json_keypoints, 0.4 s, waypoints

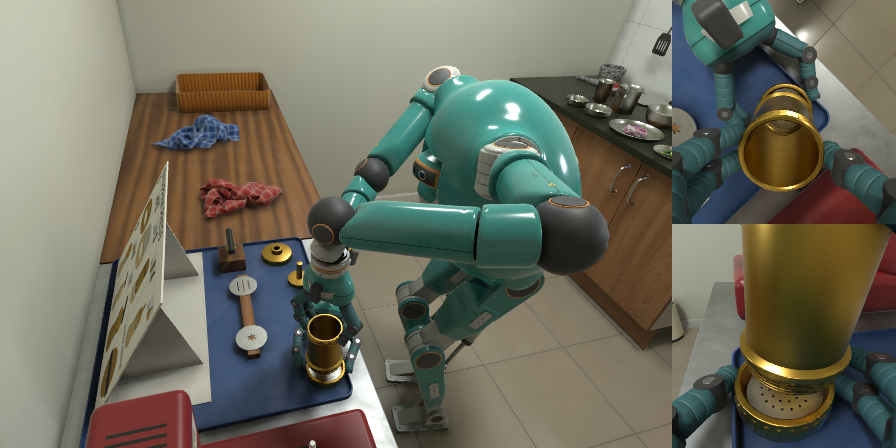R 408 430 27, 7 95 -29, 99 -3 11, 74, tips 0 -43 146, 12 53 147, -12 43 147. L 414 437 134, -1 -1 -100, -79 61 1, 55, tips 0 35 145, 12 -37 146, -12 -37 146. Camera 463 943 737, -8 -80 -59, -100 5 7
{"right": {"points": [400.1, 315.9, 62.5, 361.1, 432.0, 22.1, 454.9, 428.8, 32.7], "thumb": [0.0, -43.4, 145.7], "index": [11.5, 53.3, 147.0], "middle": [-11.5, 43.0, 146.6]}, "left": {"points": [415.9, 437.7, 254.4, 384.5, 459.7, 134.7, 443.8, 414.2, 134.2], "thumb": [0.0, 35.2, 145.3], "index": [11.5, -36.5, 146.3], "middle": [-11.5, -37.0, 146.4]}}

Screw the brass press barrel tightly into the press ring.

{"right": {"points": [401.2, 314.5, 61.5, 372.0, 430.4, 21.3, 448.3, 427.5, 31.3], "thumb": [0.0, -16.4, 140.4], "index": [11.5, 53.6, 147.0], "middle": [-11.5, 26.7, 144.7]}, "left": {"points": [416.0, 438.0, 256.4, 390.5, 455.5, 136.6, 438.1, 419.0, 136.2], "thumb": [0.0, 8.4, 137.3], "index": [11.5, -14.2, 141.3], "middle": [-11.5, -14.7, 141.5]}}
